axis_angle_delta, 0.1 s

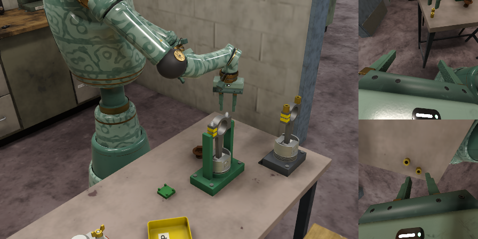R 457 -120 861, -1 0 -100, -97 26 1, 36. L 346 169 875, 47 -67 -57, -87 -44 -20, 110. Base. Camera 256 -1341 1555, 1 86 -52, 100 -3 -4

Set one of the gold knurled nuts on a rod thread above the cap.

right position: 0.0 -0.1 -1.4; rotation: 0.49 -0.86 -0.13 0.4
left position: 0.0 0.0 0.0; rotation: 0.23 -0.91 -0.36 0.1
base: 0.0 0.0 0.0
